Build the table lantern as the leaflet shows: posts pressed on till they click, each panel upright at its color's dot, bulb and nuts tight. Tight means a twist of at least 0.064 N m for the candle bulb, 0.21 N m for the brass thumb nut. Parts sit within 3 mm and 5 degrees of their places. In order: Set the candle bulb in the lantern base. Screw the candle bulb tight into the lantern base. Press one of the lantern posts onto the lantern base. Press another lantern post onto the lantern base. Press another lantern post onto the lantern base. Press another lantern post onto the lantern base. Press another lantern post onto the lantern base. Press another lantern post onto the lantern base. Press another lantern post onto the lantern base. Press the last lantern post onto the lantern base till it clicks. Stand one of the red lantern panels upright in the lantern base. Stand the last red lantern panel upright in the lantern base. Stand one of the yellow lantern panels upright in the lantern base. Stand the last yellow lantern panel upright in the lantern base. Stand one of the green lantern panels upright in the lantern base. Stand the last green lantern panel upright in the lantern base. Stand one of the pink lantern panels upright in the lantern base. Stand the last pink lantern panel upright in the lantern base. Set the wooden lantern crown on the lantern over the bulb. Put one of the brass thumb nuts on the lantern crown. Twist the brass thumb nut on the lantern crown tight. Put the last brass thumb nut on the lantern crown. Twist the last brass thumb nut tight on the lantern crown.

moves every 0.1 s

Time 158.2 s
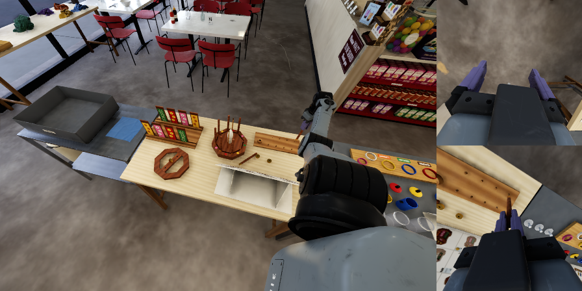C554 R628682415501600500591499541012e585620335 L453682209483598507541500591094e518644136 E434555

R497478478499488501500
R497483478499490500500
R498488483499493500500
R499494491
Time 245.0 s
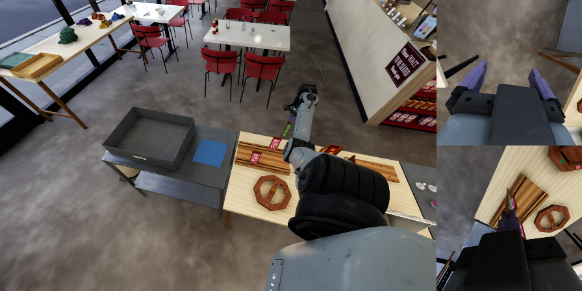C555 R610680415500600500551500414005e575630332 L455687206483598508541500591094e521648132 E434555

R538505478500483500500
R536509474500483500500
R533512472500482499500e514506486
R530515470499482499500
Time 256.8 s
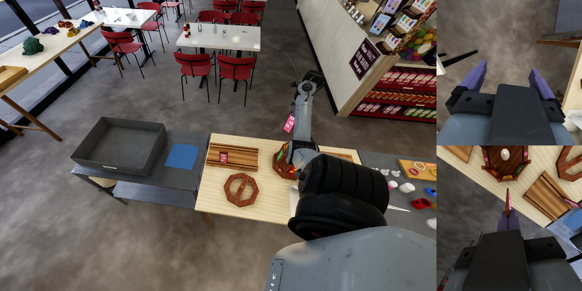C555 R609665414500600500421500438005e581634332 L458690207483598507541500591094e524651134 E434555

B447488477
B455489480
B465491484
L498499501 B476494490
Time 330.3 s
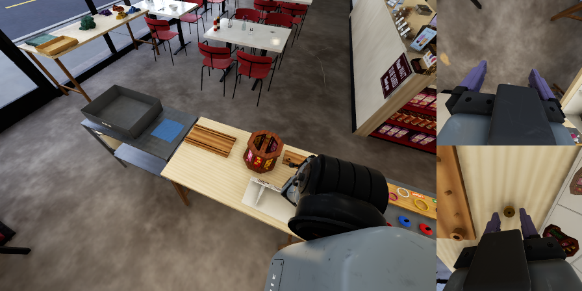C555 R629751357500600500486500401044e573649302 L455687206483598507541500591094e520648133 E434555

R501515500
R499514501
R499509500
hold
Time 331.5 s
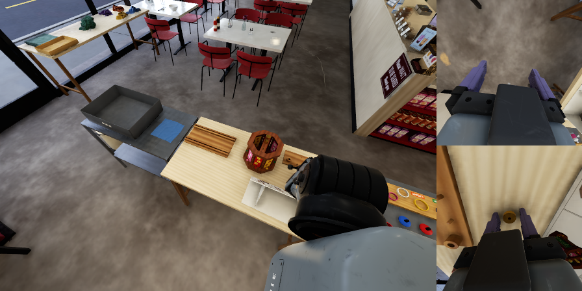C555 R628756357500600500486500401039e577647306 L455687206483598507541500591094e520648133 E434555

R500500500500500500461
hold
hold
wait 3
R500491500
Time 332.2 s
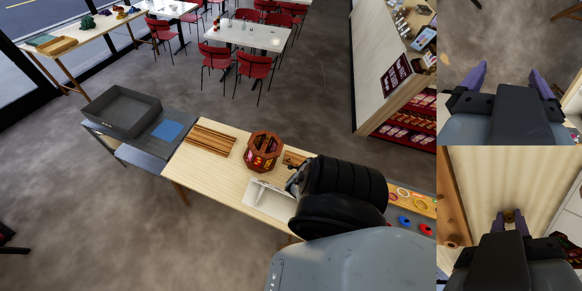C555 R628756357500600500486500401025e577647306 L455687206483598507541500591094e520648133 E434555

R500481501500499500500e489509485
R497470504500493500500
R494462506500487500500
R488459510500484500500
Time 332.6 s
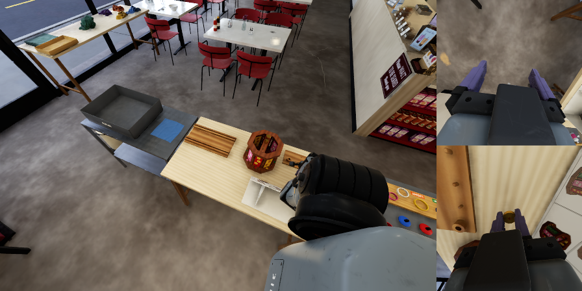C555 R627743359500600500496500400025e571651298 L455686206483598507541500591094e520648133 E434555

R483460512500483500500
R477463514500483501500
R471467515499483501500
R467471515499483500500
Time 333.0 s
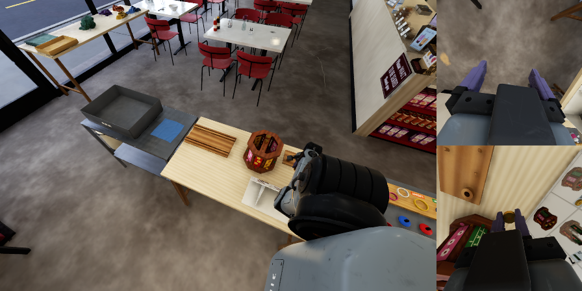C555 R618726365500600500522500402025e565654293 L455687206483598507541500591094e520648133 E434555

R466475513500483500500
R472481510500488501500
R480487507500494501500
R489493504500497500500
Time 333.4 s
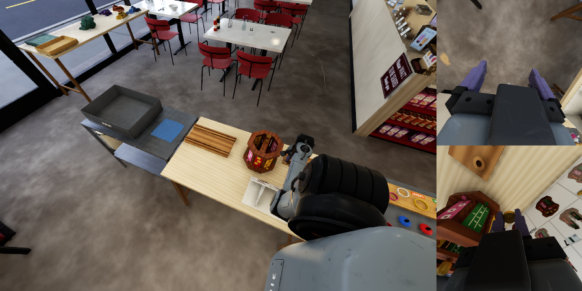C555 R605718369500600500540500408025e561654290 L455687206483598507541500591094e520648133 E434555

hold
hold
hold
R500499501 L500499500
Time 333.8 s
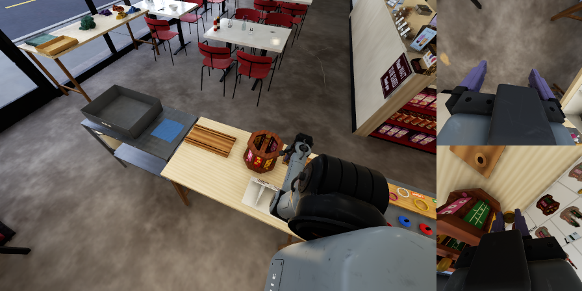C555 R604717369500600500541500409025e560655290 L455686206483598507541500591094e520648133 E434555

R500495501e500494501 L500495500e500494500
R500487500e500486501 L500487500e500486500
R500480500e500480500 L500480500e500480500
R500478500e500479500 L500478500e500479500
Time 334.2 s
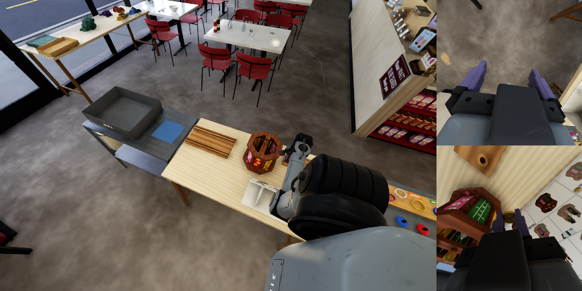C555 R605716368500600500540500408025e561654289 L455686205483598508542500591094e520648132 E434555

R500480500e501479500 L500480500e500479500
R500486500e501484500 L500487500e500484500
L500495500
hold
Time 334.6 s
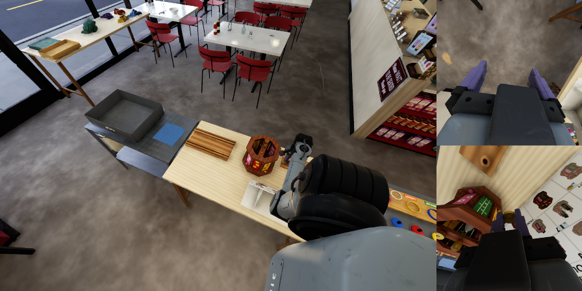C555 R606711372500600500542500409025e563648292 L459680207483598507540500592094e525641134 E434555

hold
hold
hold
R493496505500496500500
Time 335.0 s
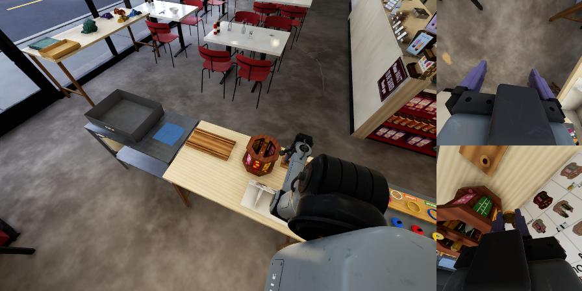C555 R605710372500600500543500409025e563648292 L458680207483598507540500592094e525641135 E434555

R485492509500492500500
R480490513500487500500
R479490513500484501500
R478490514500483501500
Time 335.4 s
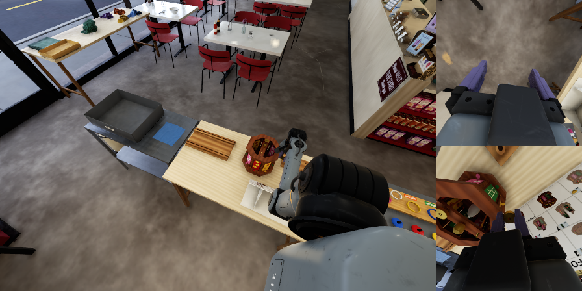C555 R596706378500600500560500420025e562648294 L458680207483598507540500592094e525641135 E434555

R477490514500483500500
R476491513500483500500
R476492512500483500500
R475492512500483500500
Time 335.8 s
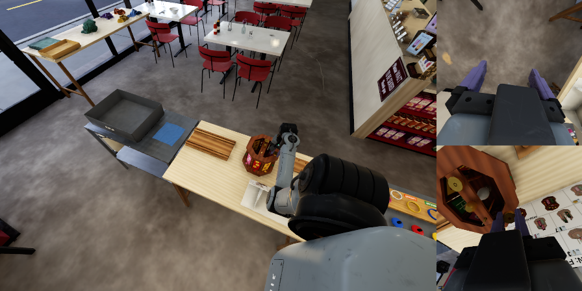C555 R586702383500600500579500439025e560647297 L458680207483598507540500592094e525641135 E434555

R475492511500483501500
R475493511500483501500
R475493511500483500500
R475493509500485500500
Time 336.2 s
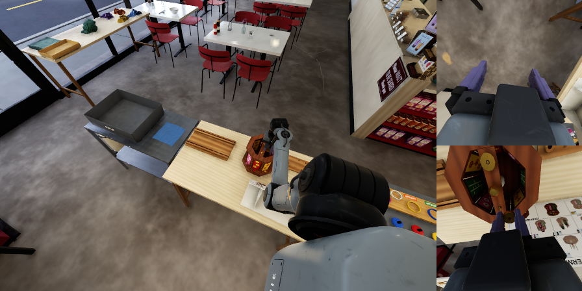C555 R574699388500600500592500462025e558647300 L458680207483598507540500592094e525641135 E434555

R477494508500488500500
R486501505500493500500
R494506503500494500500
R499505501500478500500
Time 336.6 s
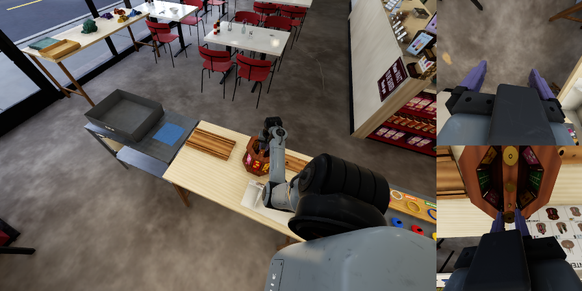C555 R569700390500600500597500477025e557646301 L458680207483598507540500592094e525641135 E434555

R500502500500459500500
R500500500500450500500
R500500500500448500500
R500500500499448500500
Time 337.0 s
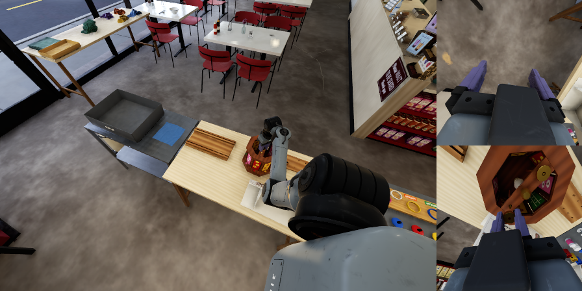C555 R569700390500600500586500551025e557646303 L458680207483598507540500592094e525641135 E434555

R500500500499448500500
R500499500500448500500
R501500500500449500500
R500500500500449500500e503494515
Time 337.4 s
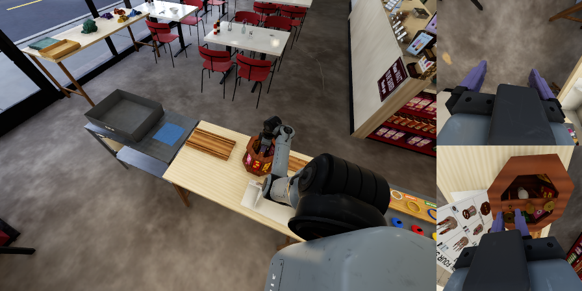C555 R569700390501600500523500597025e557644307 L458680207483598507540500592094e525641135 E434555

R500499501500452500500e502495512
R500500501499470500500
R500501499
R500500500500499500500
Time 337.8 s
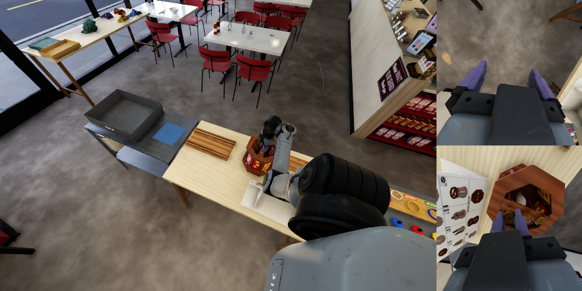C555 R569700390501600500487500599025e558643311 L458680207483598507540500592094e525641135 E434555

hold
R500501500
R501508500
R502516500
R502517500
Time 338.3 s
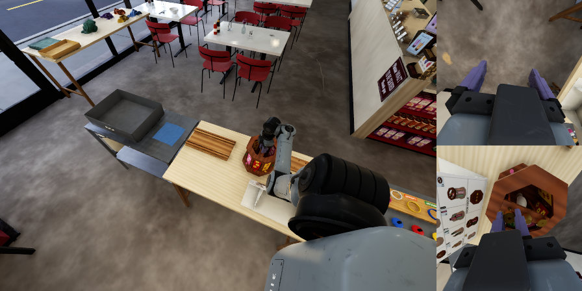C555 R569704390501600499487501599025e562643310 L458680207483598507540500592094e525641135 E434555

R500513500
R499508500
R500504500
R500503500
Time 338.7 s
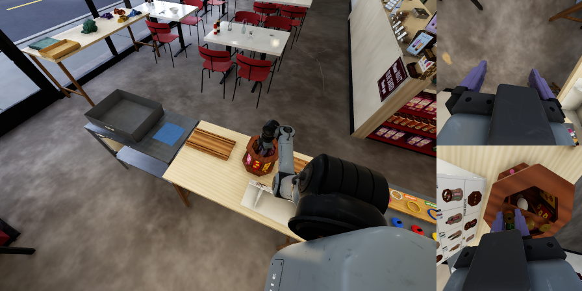C555 R569708390501600500487500599025e567642310 L458680207483598507540500592094e525641135 E434555

R500504500
R500506500
R500507500
hold
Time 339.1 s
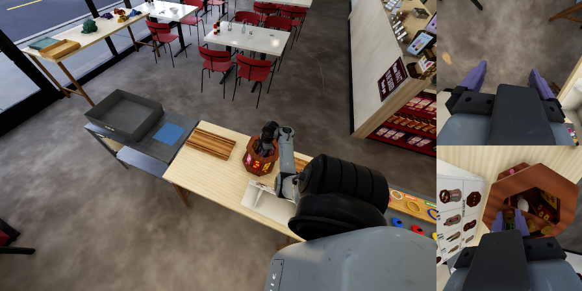C555 R569710390501600500487500599025e569642309 L458680207483598507540500592094e525641135 E434555

R500501500
hold
hold
R500501500500522500500
R500501500500545500500
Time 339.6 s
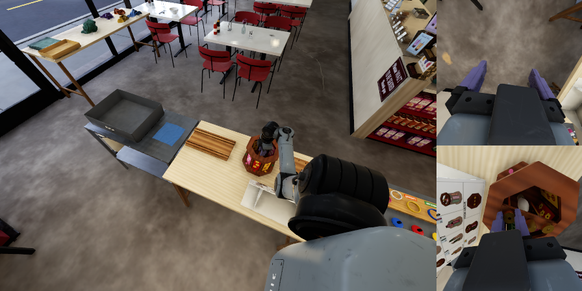C555 R569710390501600500500500600025e568643309 L458680207483598507540500592094e525641135 E434555

R500501500500553500500
R500501500500554500500
R500501500501554500500
R500501500501554500500
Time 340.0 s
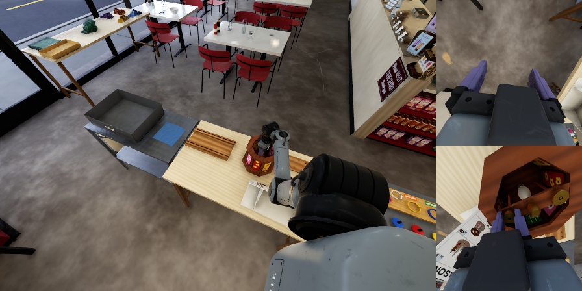C555 R569710390500600500573500569025e562645304 L458680207483598507540500592094e525641135 E434555

R500501500500554500500
R500501500500554500500
R500501500501554500500
R500501500500554500500
